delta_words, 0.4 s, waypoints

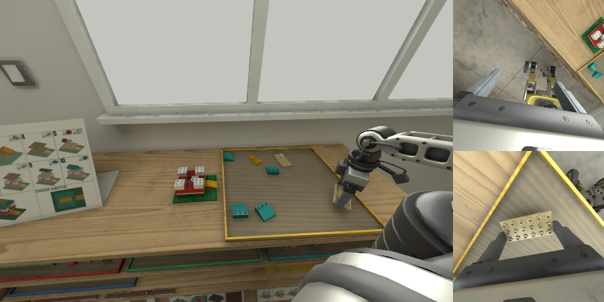R 386 407 337, 0 100 1, -56 1 -83, 95. L -347 62 41, 0 100 0, 84 0 54, 110. Base. Head -33 35. Camera 459, 0 57 82, 100 0 0

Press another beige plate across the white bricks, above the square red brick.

R left 155 up 26 away 17 ccw 10 close 10 L right 0 B500500500
